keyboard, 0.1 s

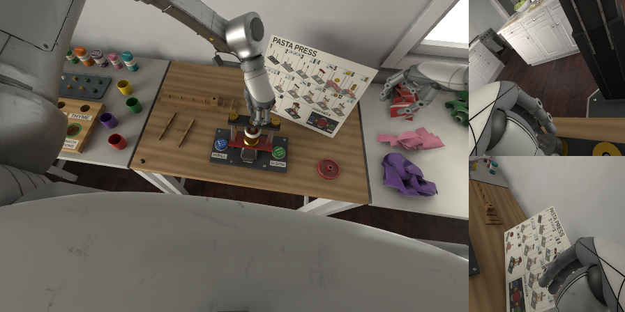R 437 428 348, -1 100 2, -44 -2 90, 37, tips 14 24 134, 25 77 135, 7 78 135, -11 43 71. L 64 524 375, -1 100 1, -48 -1 88, 24, tips 15 -31 133, 26 -71 135, 6 -72 134, -11 -44 62. Base. Head 9 66. Camera 1581, 0 91 41, 100 0 0

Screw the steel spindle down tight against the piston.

L> s1 q12 x2
